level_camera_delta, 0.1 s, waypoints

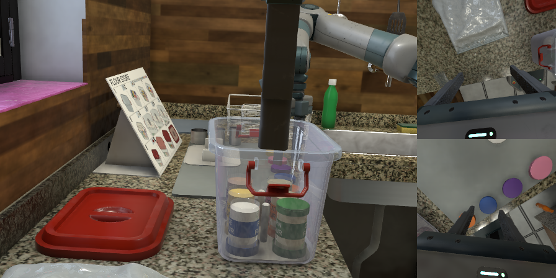R 223 316 1169, 1 100 0, 73 0 68, 66. L 69 82 444, 0 100 0, 14 0 99, 128. Base. Camera 392, 1 23 97, 100 -4 0

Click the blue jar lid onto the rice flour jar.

R501512507500501501500 L500500499500500500500 B500499500
